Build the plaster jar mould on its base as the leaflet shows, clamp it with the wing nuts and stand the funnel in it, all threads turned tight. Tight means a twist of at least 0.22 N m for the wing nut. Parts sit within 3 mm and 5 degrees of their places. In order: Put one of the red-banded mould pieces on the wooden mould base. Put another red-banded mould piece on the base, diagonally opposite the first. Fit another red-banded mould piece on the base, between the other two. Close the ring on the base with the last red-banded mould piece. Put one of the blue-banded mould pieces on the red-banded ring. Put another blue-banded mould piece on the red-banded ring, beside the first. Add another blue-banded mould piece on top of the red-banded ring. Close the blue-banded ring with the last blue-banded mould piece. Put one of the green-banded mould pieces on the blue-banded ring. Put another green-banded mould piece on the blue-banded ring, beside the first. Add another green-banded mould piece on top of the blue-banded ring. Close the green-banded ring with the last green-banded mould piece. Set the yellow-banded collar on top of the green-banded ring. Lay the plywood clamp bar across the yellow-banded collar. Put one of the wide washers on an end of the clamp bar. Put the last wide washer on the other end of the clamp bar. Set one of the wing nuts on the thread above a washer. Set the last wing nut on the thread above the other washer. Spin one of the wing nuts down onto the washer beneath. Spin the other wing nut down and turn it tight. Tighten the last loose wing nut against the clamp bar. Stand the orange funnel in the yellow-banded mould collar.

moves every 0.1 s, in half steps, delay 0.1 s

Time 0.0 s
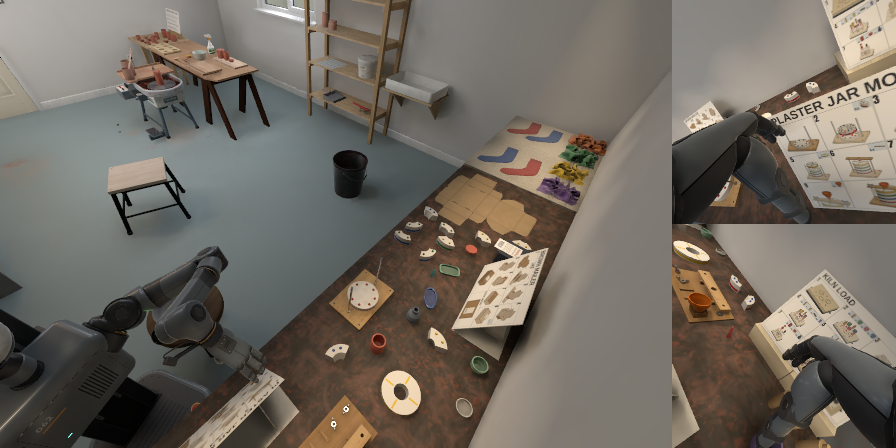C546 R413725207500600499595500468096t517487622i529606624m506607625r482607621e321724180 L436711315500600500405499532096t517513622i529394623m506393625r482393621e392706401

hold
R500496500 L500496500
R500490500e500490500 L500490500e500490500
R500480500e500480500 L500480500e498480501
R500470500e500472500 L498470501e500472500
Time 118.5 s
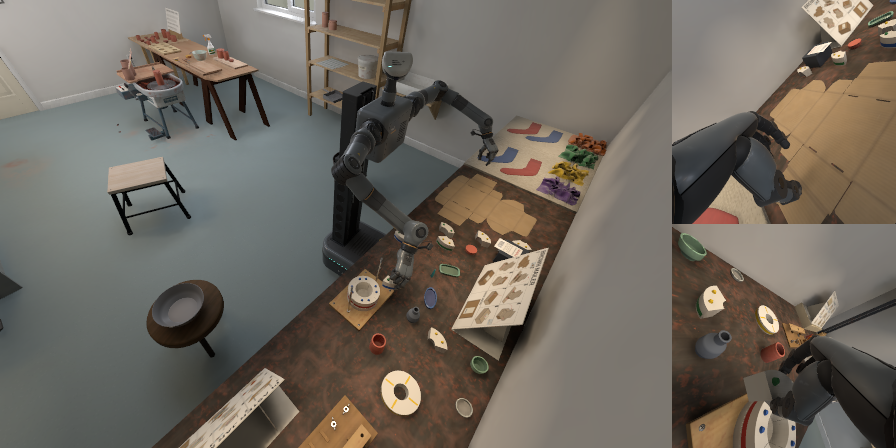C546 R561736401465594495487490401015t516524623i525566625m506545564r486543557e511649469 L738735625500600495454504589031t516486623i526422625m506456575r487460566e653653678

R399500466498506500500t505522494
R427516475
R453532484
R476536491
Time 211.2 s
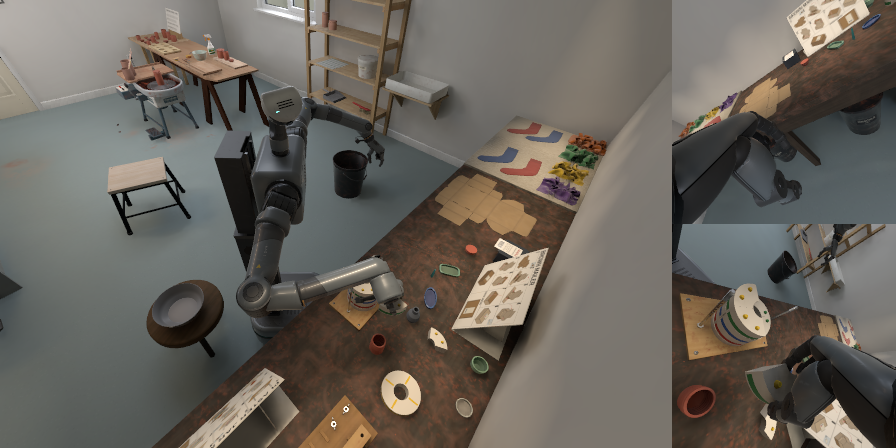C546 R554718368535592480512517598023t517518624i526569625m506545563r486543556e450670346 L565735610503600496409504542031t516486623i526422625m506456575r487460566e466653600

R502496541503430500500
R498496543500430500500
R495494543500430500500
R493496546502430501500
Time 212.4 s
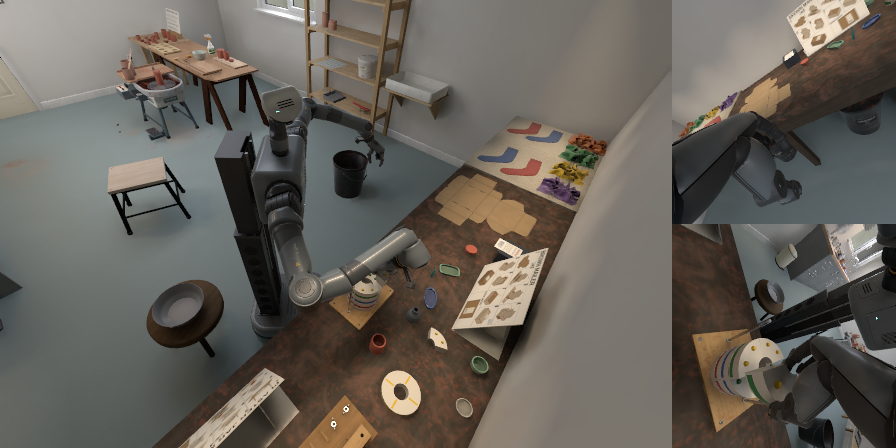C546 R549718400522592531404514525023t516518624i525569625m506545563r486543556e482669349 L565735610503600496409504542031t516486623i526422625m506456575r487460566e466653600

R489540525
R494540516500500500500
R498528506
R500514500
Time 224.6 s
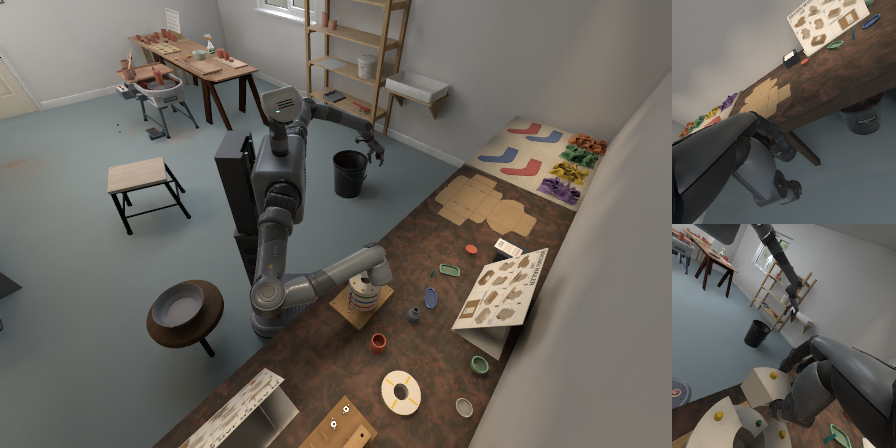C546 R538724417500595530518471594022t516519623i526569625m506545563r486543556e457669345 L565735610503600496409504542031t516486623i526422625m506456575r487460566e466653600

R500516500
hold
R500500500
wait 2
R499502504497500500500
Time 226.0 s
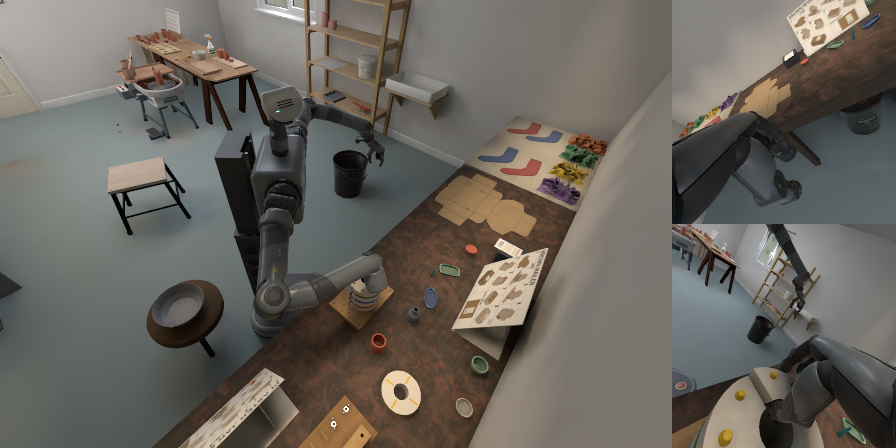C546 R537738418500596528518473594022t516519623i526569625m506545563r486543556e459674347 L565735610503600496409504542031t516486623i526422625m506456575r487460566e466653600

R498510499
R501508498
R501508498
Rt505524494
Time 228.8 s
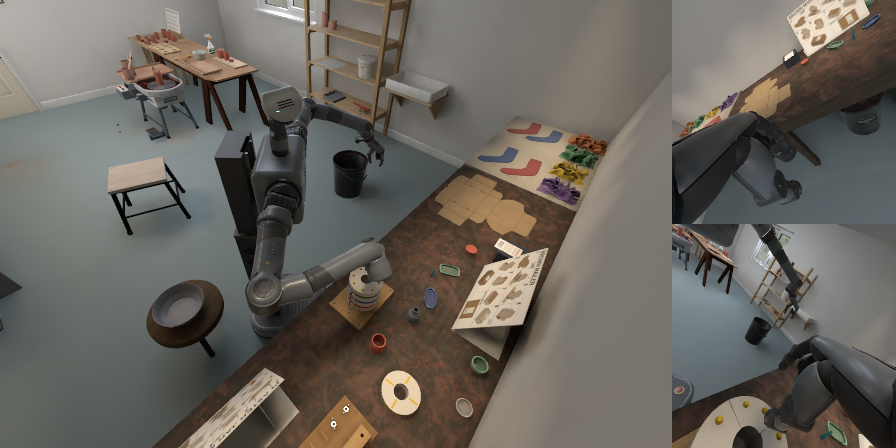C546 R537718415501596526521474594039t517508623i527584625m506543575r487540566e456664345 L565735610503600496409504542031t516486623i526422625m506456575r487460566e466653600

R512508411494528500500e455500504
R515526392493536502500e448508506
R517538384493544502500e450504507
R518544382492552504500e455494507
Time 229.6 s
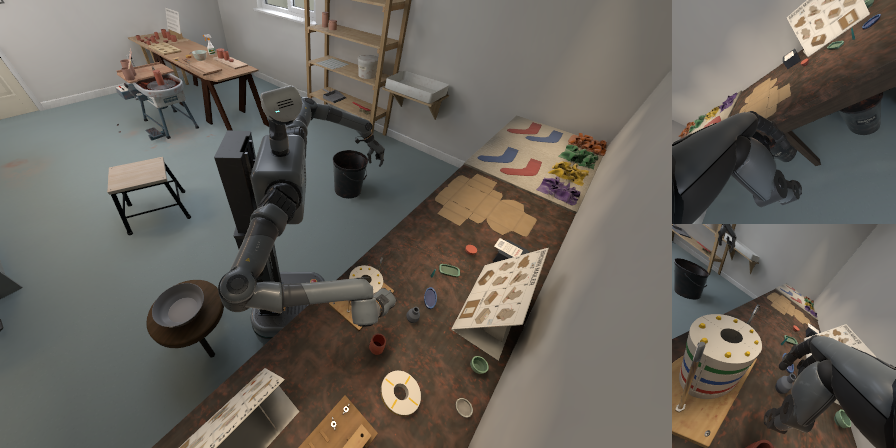C546 R544730367509599512576486563039t517508623i527584625m506543575r487540566e438663347 L565735610503600496409504542031t516486623i526422625m506456575r487460566e466653600

R521544379491560508500e518468494
R521546379492558509500e534468494
R521544379494554508500e547470490
R521544379494548508500
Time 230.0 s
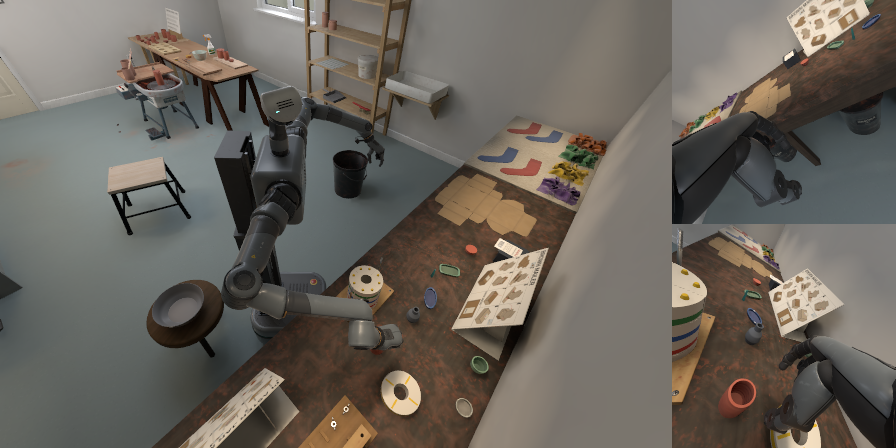C546 R547740340505600504597495525039t517508623i527584625m506543575r487540566e442657346 L565735610503600496409504542031t516486623i526422625m506456575r487460566e466653600

R520546383495542506500
R516546401496530505500
R512548424497520503500
R508556447497512500500
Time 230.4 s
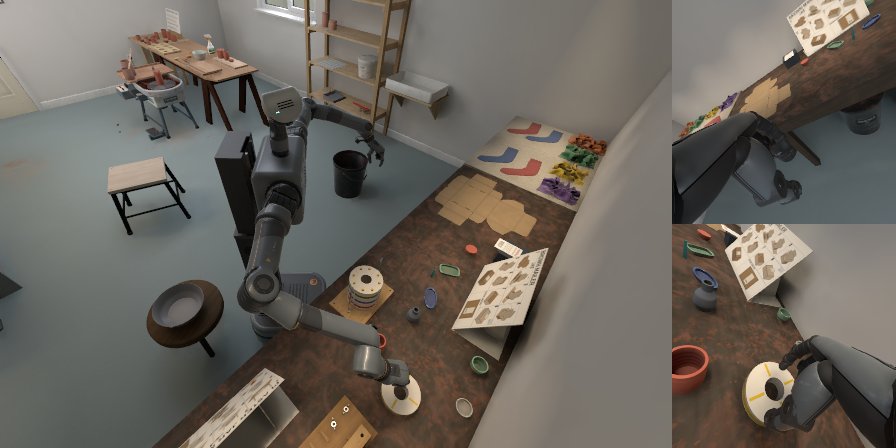C546 R551750318500600501600500498039t517508623i527584625m506543575r487540566e452659344 L565735610503600496409504542031t516486623i526422625m506456575r487460566e466653600

R507562464
R504552483
R502536494
R501518498
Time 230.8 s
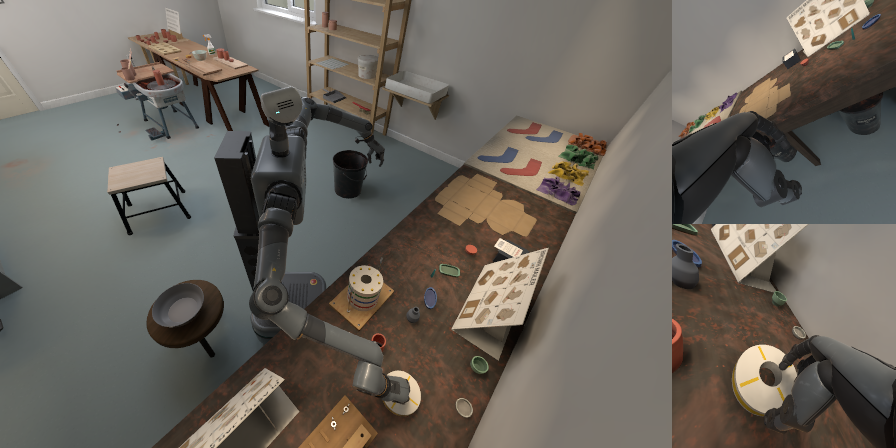C546 R551762311500600500600500495039t517508623i527584625m506543575r487540566e457673346 L565735610503600496409504542031t516486623i526422625m506456575r487460566e466653600

hold
hold
hold
R496510502500498500500
R492522504
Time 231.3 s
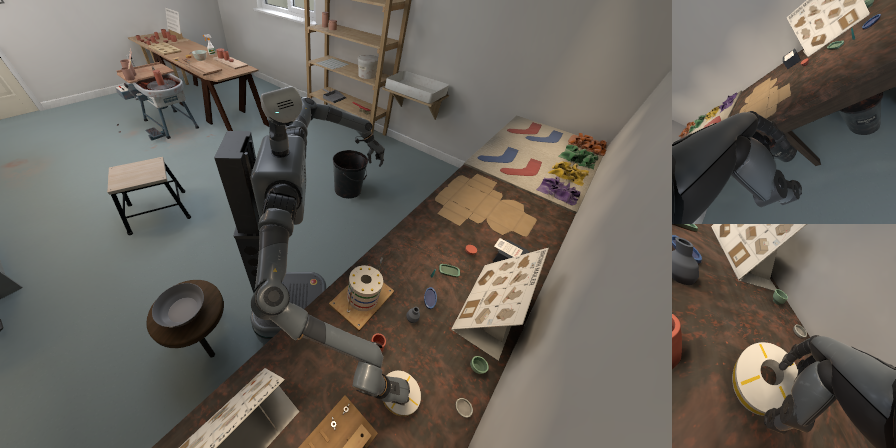C546 R552763311500600500600500495039t517508623i527584625m506543575r487540566e457675347 L565735610503600496409504542031t516486623i526422625m506456575r487460566e466653600

R495534503500498500500
R496542502
R497538500
R500528500
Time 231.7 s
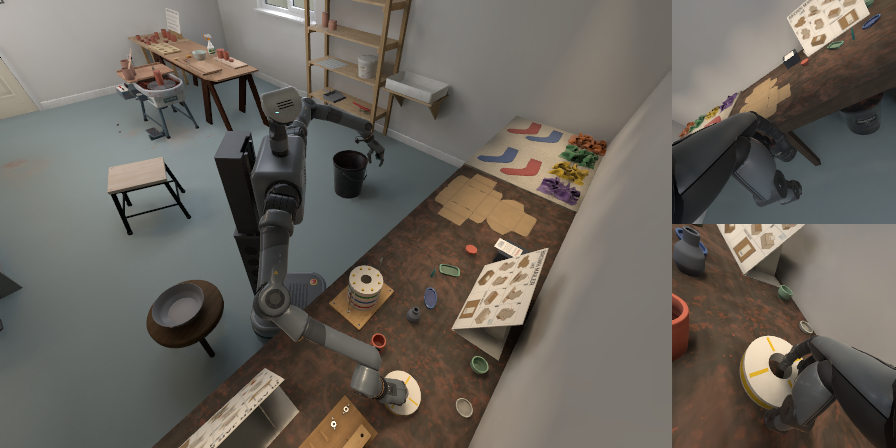C546 R550770312500600500600500497039t517508623i527584625m506543575r487540566e458680348 L565735610503600496409504542031t516486623i526422625m506456575r487460566e466653600

R502514501
hold
hold
R498500499t500503500i500498500
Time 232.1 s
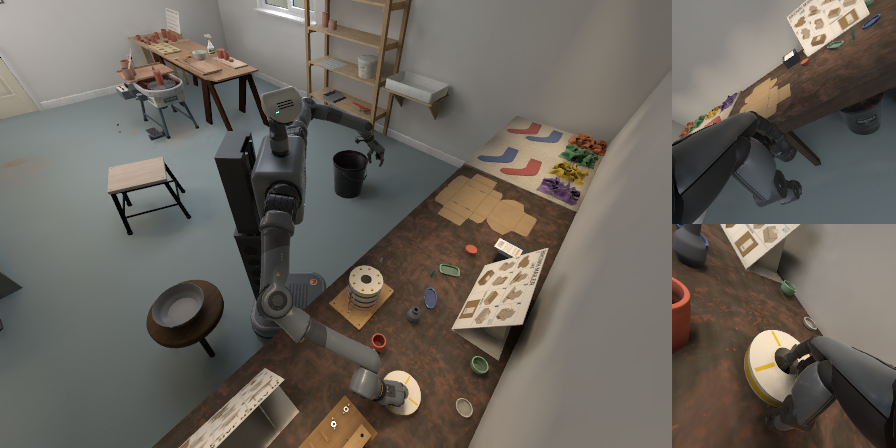C546 R550774312500600500600500497039t517508623i527584625m506543575r487540566e459683349 L565735610503600496409504542031t516486623i526422625m506456575r487460566e466653600

Rt500509500i499492500
R500500500t500512500i499489500
Rt500510500i499488500
Rt500508500i499494500
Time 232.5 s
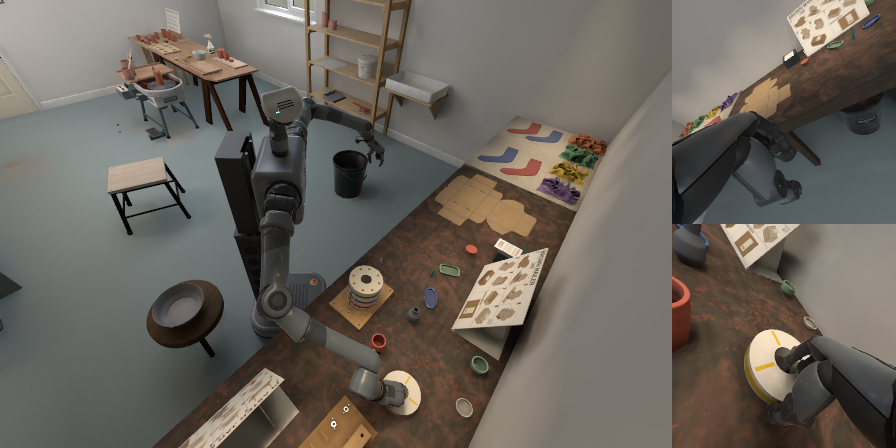C546 R550774312500600500600500497026t517517623i526575625m506543575r487540566e459683349 L565735610503600496409504542031t516486623i526422625m506456575r487460566e466653600

Rt501500500i500494499
Rt502511498i499484496m500500497r500500498
Rt502522495i498474492r500500497
Rt502526494i498473491m500500497r500500497
Rt503529492i498470489m500500497r500500497
Ri498471490m500500497r500500497
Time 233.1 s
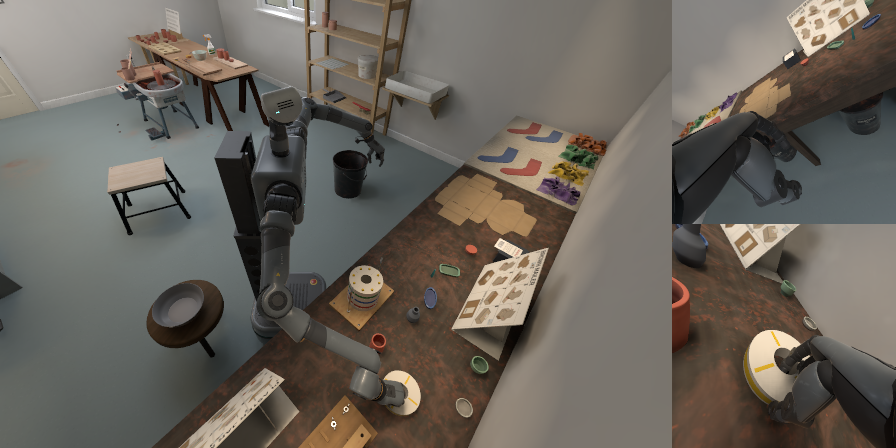C546 R550774312500600500600500496022t516519623i526572625m506544572r487540564e459683349 L565735610503600496409504542031t516486623i526422625m506456575r487460566e466653600

Rm500500497r500500497
Rm500500497r500500497
R500498500
R500486500t504527493m500500497r500501498
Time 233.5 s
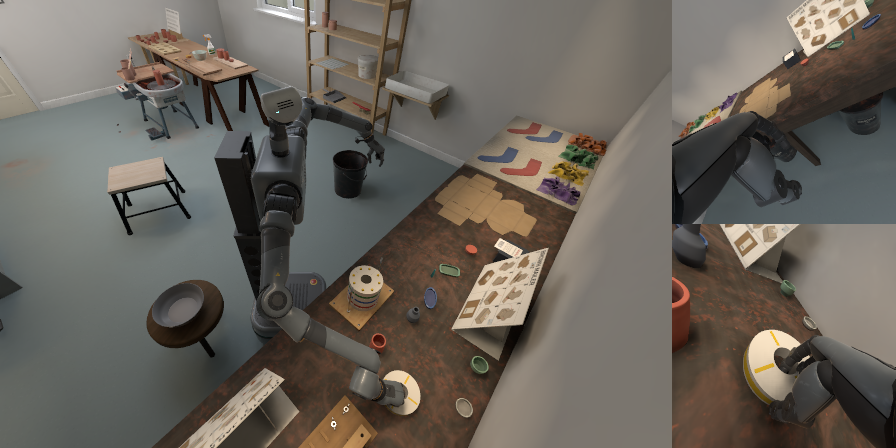C546 R550774312500600500600500496022t515519623i526572625m506544568r487540560e459682349 L565735610503600496409504542031t516486623i526422625m506456575r487460566e466653600

R500472500
R502454501500496500500t506525494i498473491m500500497r500501498e493466489
R503436505501492498500t507523494i498474491m500501498r500501498e489458488
R504420517501482498500t507522495i498475492r500501499e485450487
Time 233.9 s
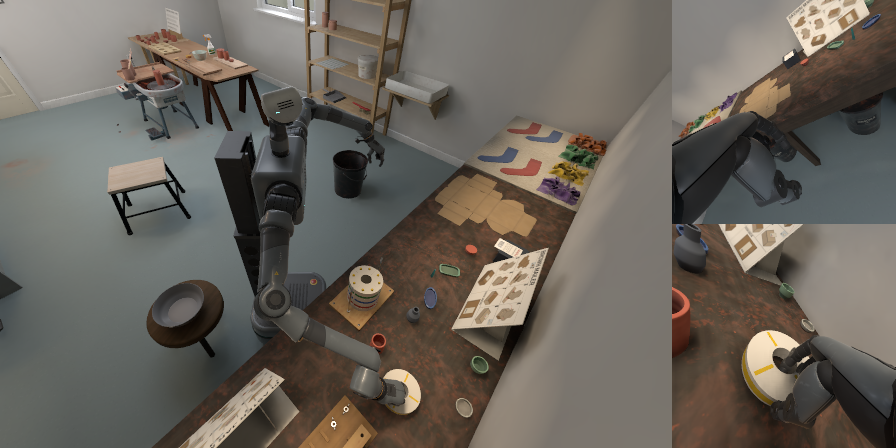C546 R550769312499600500600501497021t513520623i526572625m506544565r487541558e458678348 L565735610503600496409504542031t516486623i526422625m506456575r487460566e466653600

R509410533500472500500t506522495i498476492r500501499e483448489
R519404558500460500500t505522495e492452491
R528406584501450498500i498476493e500462494
R533418604501442498500t505523495e514478496
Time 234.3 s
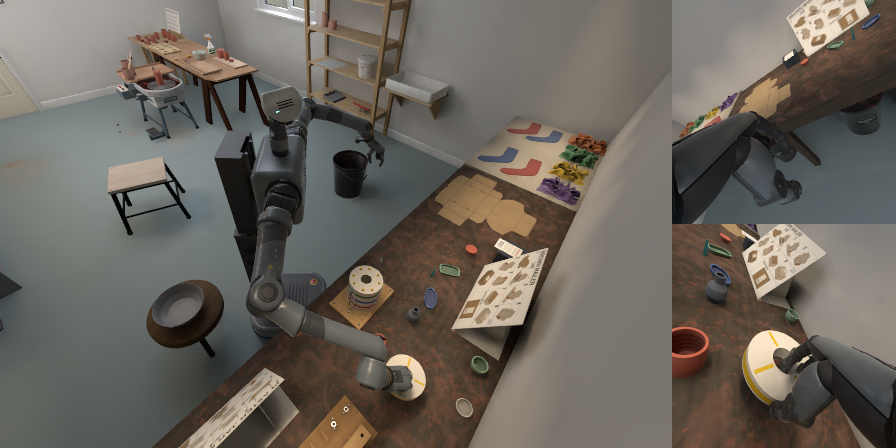C546 R552751319499600499598501518022t515519623i526572625m506545564r486542556e455667345 L565735610503600496409504542031t516486623i526422625m506456575r487460566e466653600

R534430615501438498500e523490498
R523436622501434498500
R509434623501432498500t505521495i498477492
R492436621502432501500t505520496i498477493
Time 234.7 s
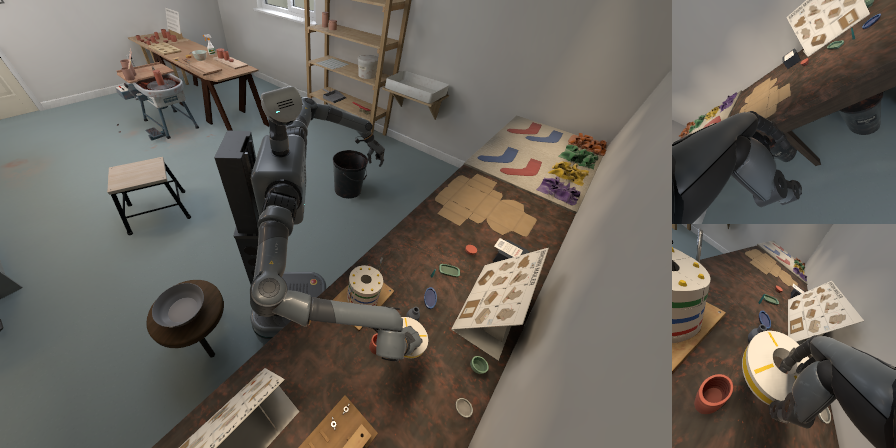C546 R559735343500600499580501559022t515520623i526572626m506545564r486543556e458663345 L565735610503600496409504542031t516486623i526422625m506456575r487460566e466653600

R476436618502434501500t505519496i498478493e511484499
R459436614503440500500t505520496i498477493e501476498
R444440610503444500500e488476498
R437448596503454500500t505521496
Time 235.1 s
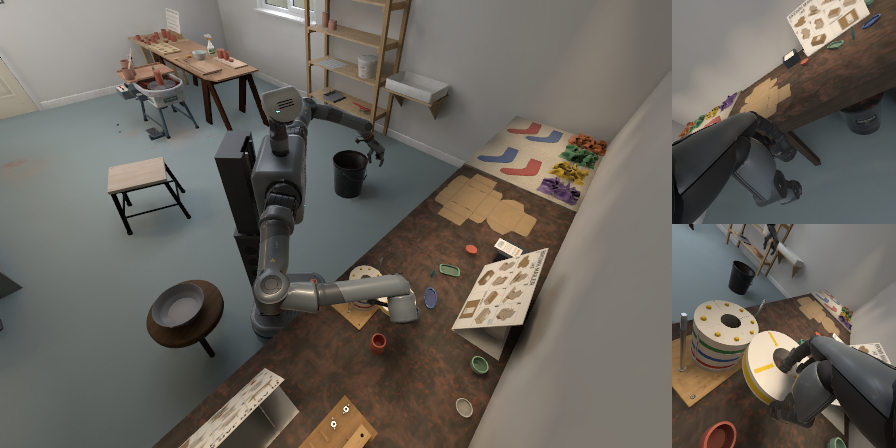C546 R555722368500600499543501590022t516519623i526572625m506545564r486543556e461660344 L565735610503600496409504542031t516486623i526422625m506456575r487460566e466653600

R439456582502464501500
R446470567503476503500
R456484555503488503500
R467506543502494501500
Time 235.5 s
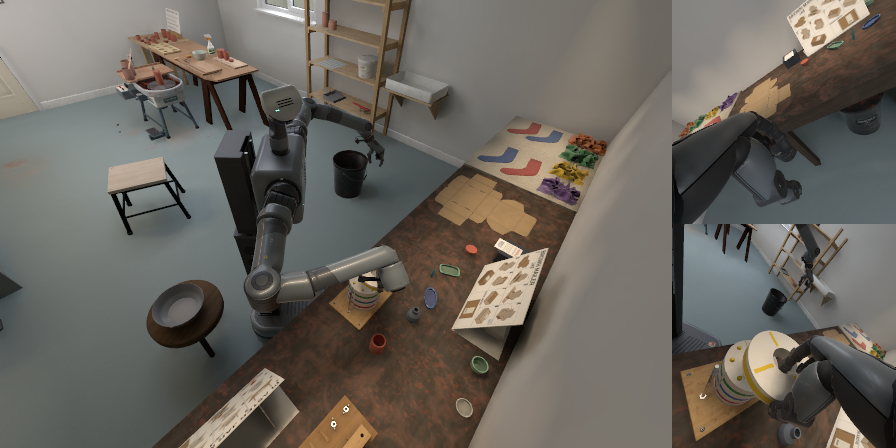C546 R542713387500600499517501599023t516519623i526572625m506545564r486543556e456657344 L565735610503600496409504542031t516486623i526422625m506456575r487460566e466653600

R476522532503498500500
R485530518
R495528506e500498500
R500516500e503498500
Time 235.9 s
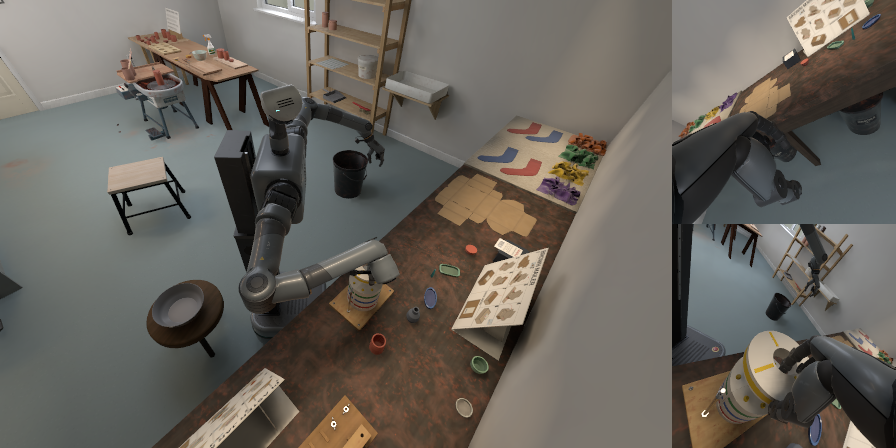C546 R537716394500600499515501599023t516519623i526572625m506545564r486543556e453659345 L565735610503600496409504542031t516486623i526422625m506456575r487460566e466653600

Re504498501
hold
hold
hold
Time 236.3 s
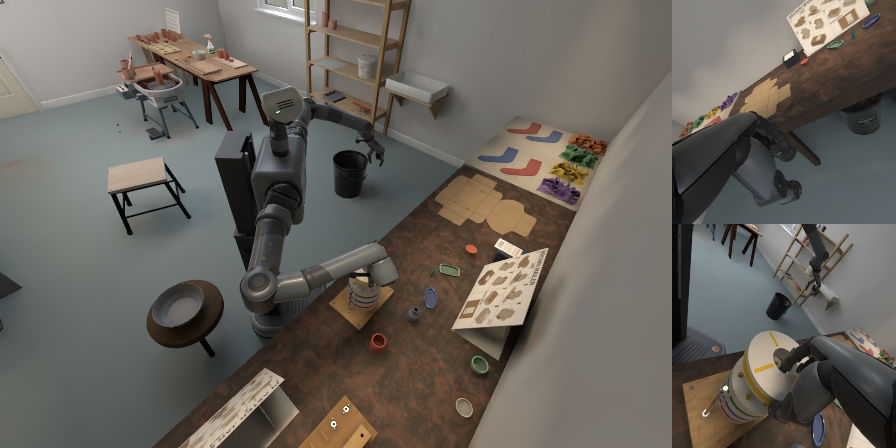C546 R537719394500600500515500599023t516519623i526572625m506545564r486543556e454658344 L565735610503600496409504542031t516486623i526422625m506456575r487460566e466653600

hold
R500504500506500500500
R502510501508498499500
R502516501
R500520500503500500500
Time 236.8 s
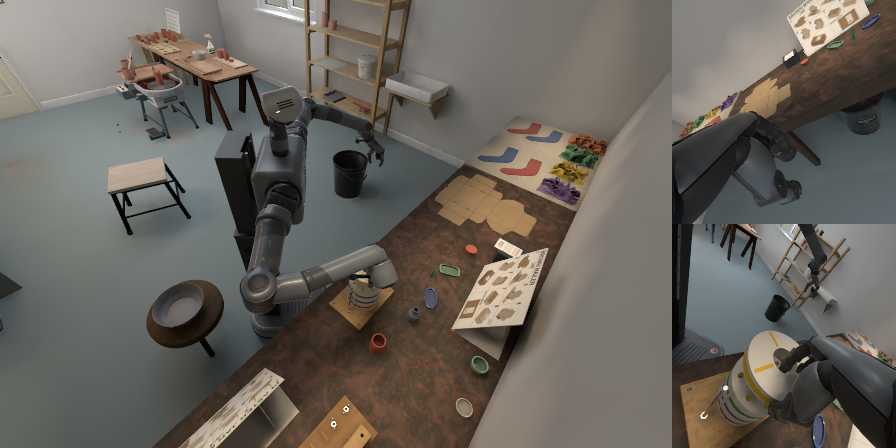C546 R537720394500600503514497599023t516519623i526572625m506545564r486543556e454660344 L565735610503600496409504542031t516486623i526422625m506456575r487460566e466653600

R500524500
R500524500
R498524499
R500524500
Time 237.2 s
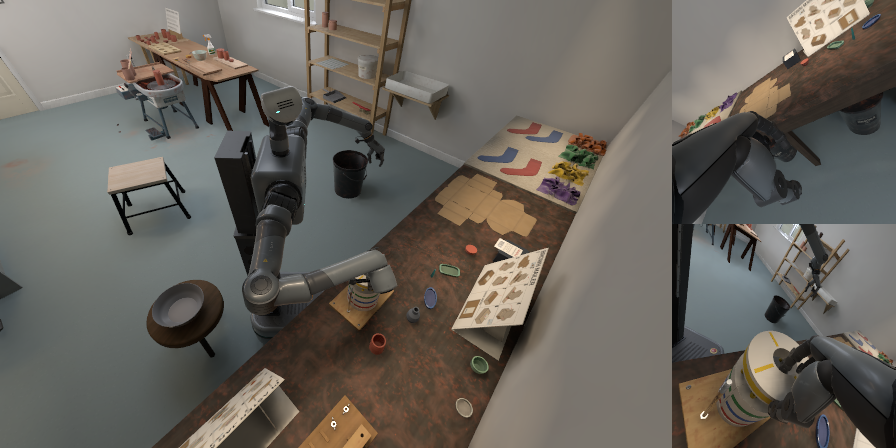C546 R537726394500600504514497599023t516519623i526572625m506545564r486543556e454661345 L565735610503600496409504542031t516486623i526422625m506456575r487460566e466653600

R499522502
R500520500
R500518500
R500512500
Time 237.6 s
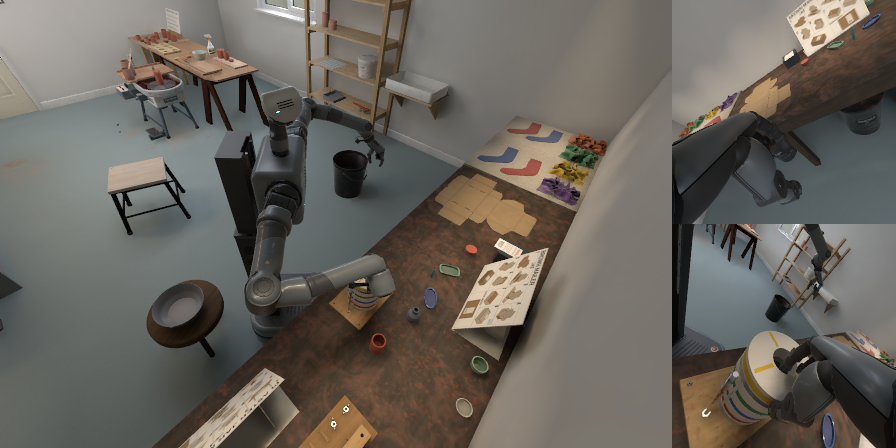C546 R537731394500600504514496599023t516519623i526572625m506545564r486543556e455663345 L565735610503600496409504542031t516486623i526422625m506456575r487460566e466653600

R500508500
R500508500
hold
hold
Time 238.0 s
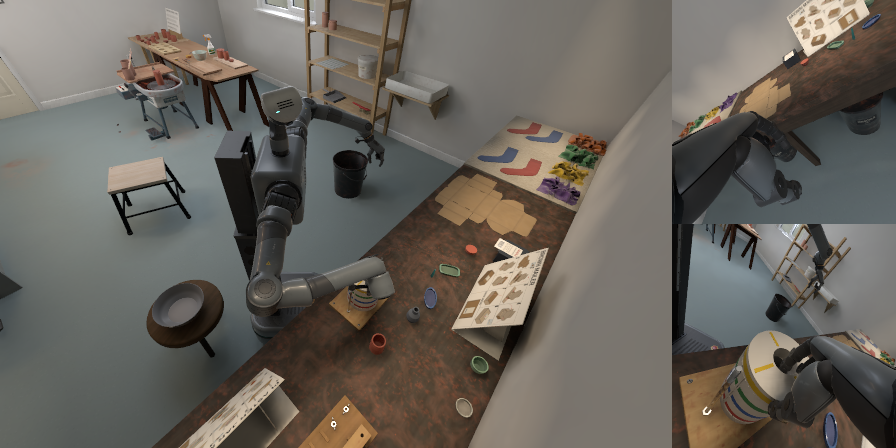C546 R537734394500600504514496599023t517519624i526572625m506545564r486543556e455665345 L565735610503600496409504542031t516486623i526422625m506456575r487460566e466653600

hold
R500502500t502511498i499488497
Rt500501500i500500501
Rt500499500i500501500
Rt500499500i500501500
Rt500498500i500501499
R500502500t500498500i500502500
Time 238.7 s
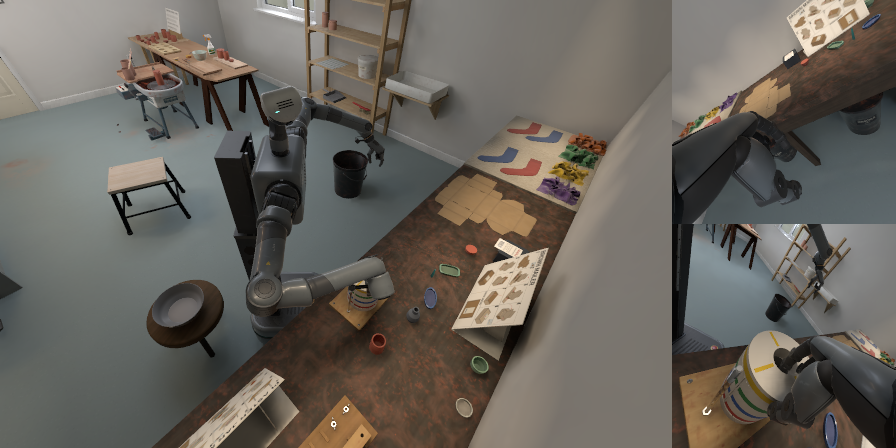C546 R537734394500600504514496599026t516517624i526574626m506545564r486543556e455665345 L565735610503600496409504542031t516486623i526422625m506456575r487460566e466653600

Rt501492500i501509499m500499504r500499504
Rm500499507r500499505
Rt500496500i500505500m500499507r500499505
Ri500501500m500500506r500499506
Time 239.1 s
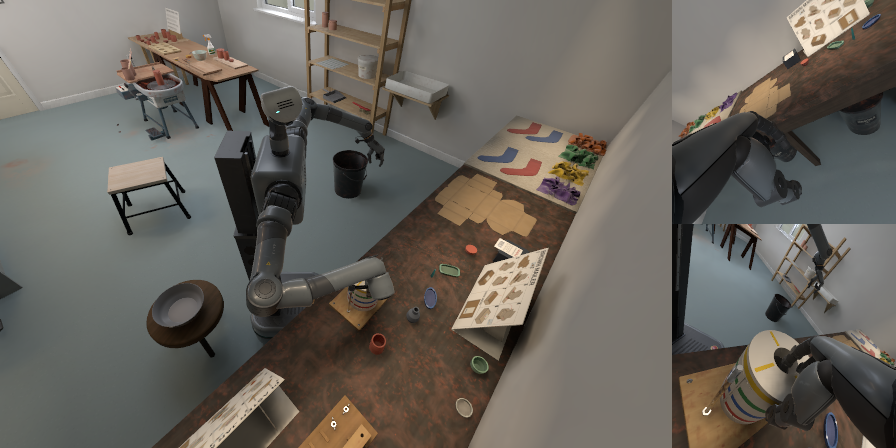C546 R537734394500600504514496599035t517510624i527581625m506543568r487542559e455665345 L565735610503600496409504542031t516486623i526422625m506456575r487460566e466653600

R500494500t500501500m500500504r500499505
R500482500r500499504
R499464502m500501502
R497442500r500500501e491474498
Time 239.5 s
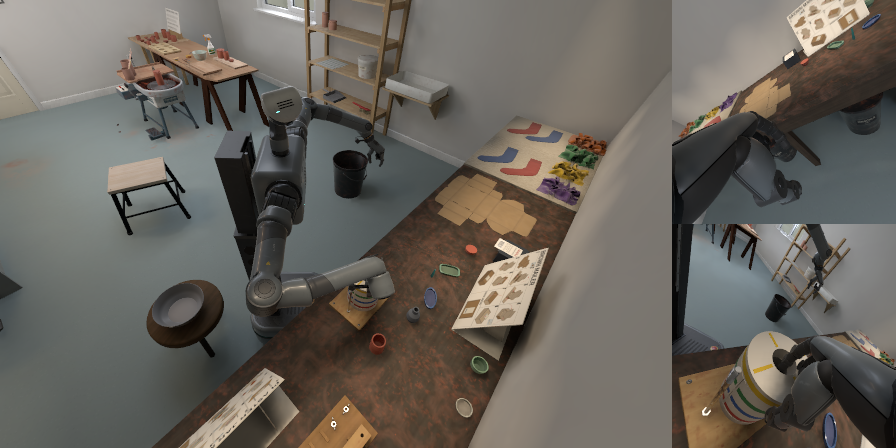C546 R537732394500600504514496599036t517510624i527582625m506543574r487540566e455664345 L565735610503600496409504542031t516486623i526422625m506456575r487460566e466653600

R497428500m500500501e491470498
R499428502
R499440502
R500462500
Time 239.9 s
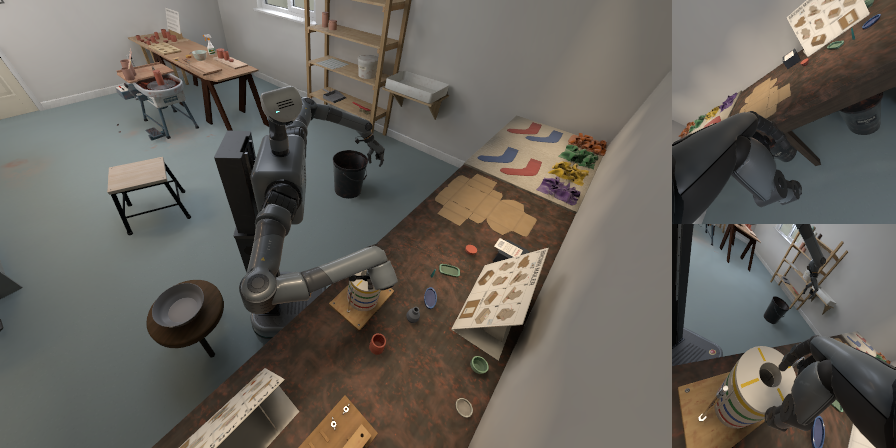C546 R537718394501600504514496599036t517510624i527582625m506544575r487540567e453659344 L565735610503600496409504542031t516486623i526422625m506456575r487460566e466653600

R500482500
hold
R500498500
hold
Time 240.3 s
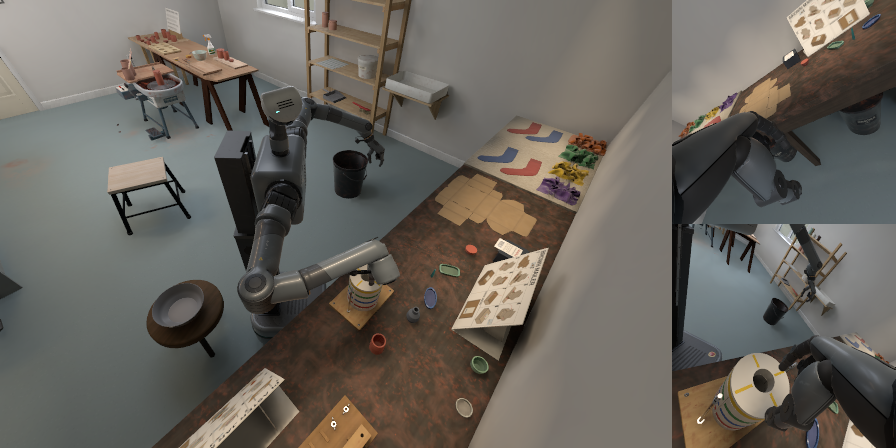C546 R537713394500600504514496599036t517510624i527582625m506544575r487540567e453659345 L565735610503600496409504542031t516486623i526422625m506456575r487460566e466653600

hold
B500500495
B500500480
R500500497 L501500498 B500500462
L503498497 B500500449
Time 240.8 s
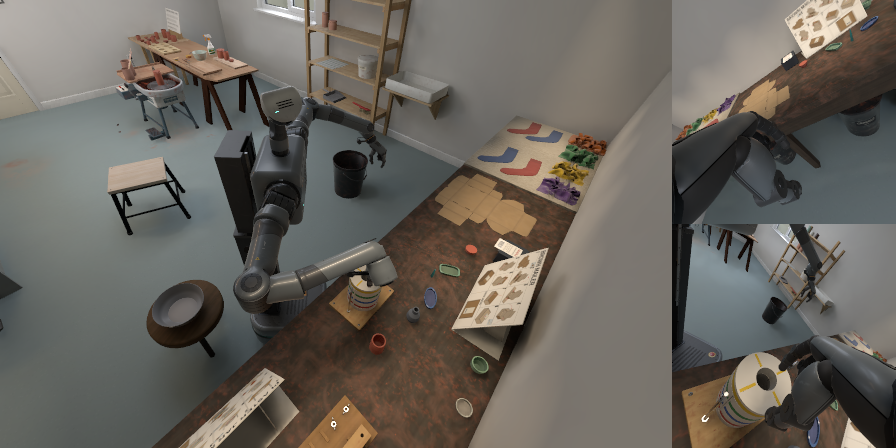C546 R534712391500600504518496598036t517510624i527582625m506544575r487540567e450659344 L570735606503600496411504545031t516486623i526422625m506456575r487460566e468653600

B500500449
L499498497 B500500461
B500500480
hold
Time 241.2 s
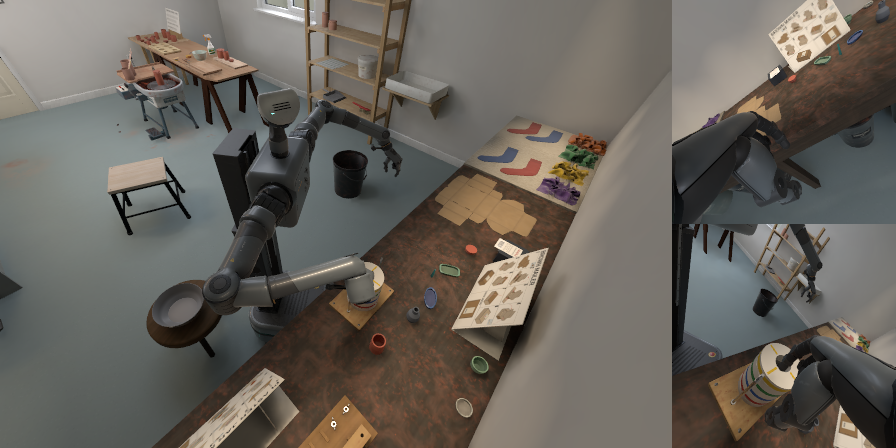C546 R522713378501600504531496595036t517510624i527582625m506544575r487540567e431659344 L587735585502600496418504557031t516486623i526422625m506456575r487460566e487653594

R501498505 L499502506
hold
hold
hold
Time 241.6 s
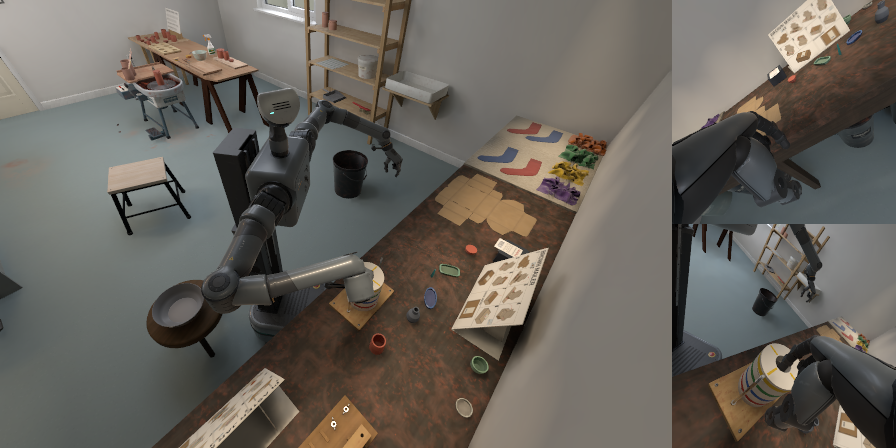C546 R522712379501600504531496595036t517510624i527582625m506544575r487540567e431659344 L587735587502600496418504557031t516486623i526422625m506456575r487460566e487653594

hold
hold
R499490497500504500500t500499500i500501500
R498482487500508500500
